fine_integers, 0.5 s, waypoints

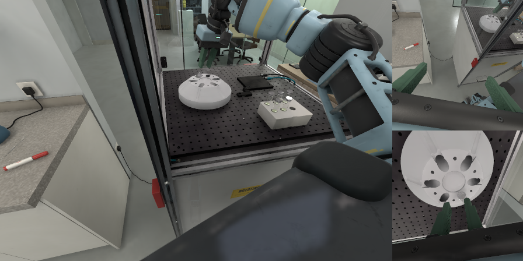R 617 -354 1227, 28 12 -95, 2 99 13, 25. L 196 310 1459, 61 -47 -63, -61 -79 -1, 110. Base. Head -29 42. Camera 110 -40 1431, 65 -35 -67, -48 -88 0
61705,-35391,122656,631,28482,1837,2505,19599,30989,145865,24758,-8573,11766,11000,0,0,0,-4981,7395

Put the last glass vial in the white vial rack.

64058,-34257,121855,-778,28250,2118,2505,19618,30992,145882,24753,-8573,11763,11000,-1,9,-2,-4975,7395
